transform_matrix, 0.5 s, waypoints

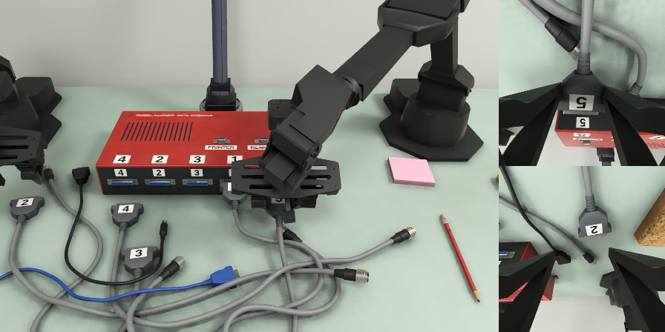R 322 -304 82, -48 0 -88, 3 -100 -2, 57. L 348 108 53, -48 -1 -88, 1 -100 1, 40. Camera 833 50 480, -81 2 -59, 1 100 1
right matrix: 0.877 0.030 -0.480 0.322 0.033 -0.999 0.000 -0.304 -0.480 -0.016 -0.877 0.082; gripper: 0.057
left matrix: 0.878 0.006 -0.478 0.348 0.001 -1.000 -0.012 0.108 -0.478 0.010 -0.878 0.053; gripper: 0.040

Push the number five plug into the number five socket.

right matrix: 0.877 0.132 -0.463 0.317 0.118 -0.991 -0.060 -0.320 -0.466 -0.002 -0.885 0.064
left matrix: 0.880 0.007 -0.474 0.344 -0.001 -1.000 -0.015 0.107 -0.474 0.014 -0.880 0.045; gripper: 0.036
